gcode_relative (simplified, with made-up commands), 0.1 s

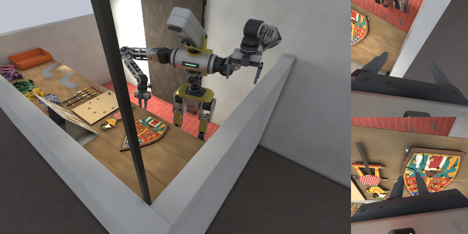R 295 -287 124, 19 1 -98, -7 100 -1, 31. L 376 339 539, 0 0 -100, 0 100 0, 110. Base. Camera 1174 378 960, -68 -31 -66, -41 91 -1

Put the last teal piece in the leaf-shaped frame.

T1 G91 G1 X1.5 Y-9.4 Z1.2 A-0.2 B3.0 C0.0 S62.0
